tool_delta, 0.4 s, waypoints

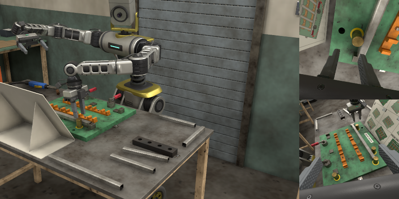R -603 422 1785, 65 42 -64, -70 0 -71, 110. L -309 623 1404, 11 99 -6, 53 0 85, 37. Base. Camera 726, 1 36 93, 100 -2 0

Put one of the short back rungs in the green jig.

R500500500 L356463502500486499500 B500500500
